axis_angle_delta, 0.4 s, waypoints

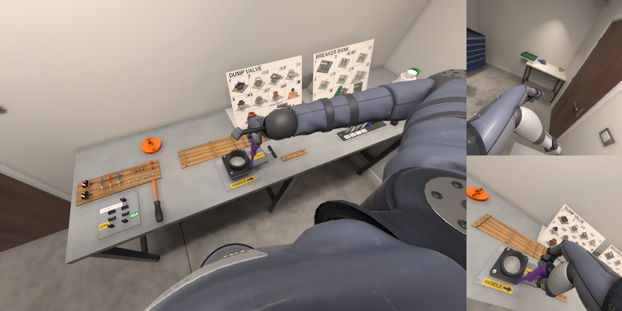R 434 -237 1115, -1 0 -100, 99 -14 -1, 20, tips 15 28 124, 24 60 125, 5 65 124, -11 43 56, -22 42 51. L 396 404 1463, 74 40 -54, 48 -88 0, 96, tips 15 12 123, 21 -106 124, 4 -106 125, -13 -107 122, -28 -104 102. Base. Head -22 57. Camera 113 -26 1614, 50 -21 -84, -38 -92 0

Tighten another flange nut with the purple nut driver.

right position: 0.3 -0.1 -0.5; rotation: -0.01 0.00 -1.00 50.3; gripper: 0.5; thumb: 0.4 2.6 -0.9; index: -0.2 -1.1 -0.4; middle: 0.0 -1.5 -0.6; ring: 0.0 0.0 0.0; little: 0.1 0.0 0.1
left position: 0.2 -0.1 0.0; rotation: 0.29 0.95 -0.14 0.1
base: 0.0 0.0 0.0
head: 0.1 -0.1
